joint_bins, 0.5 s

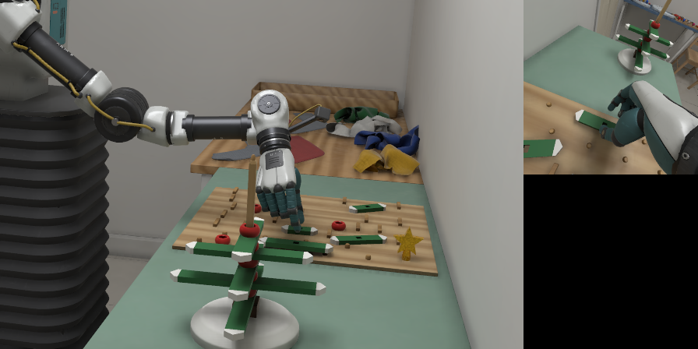R joints 48 -7 50 -44 -82 104, 661 -269 69, 34 -1 -94, -3 -100 0, 18, tips 15 24 124, 16 70 125, 6 44 74, -10 40 66, -21 39 59. Torso joints 304. Base. Camera 758 -1550 513, -13 95 -27, 99 15 5

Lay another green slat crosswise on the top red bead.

127 128 110 126 142 141 54 127 122 129 127 132 129 128 128 129 128 128 129 128 128 129 128 128 128 128
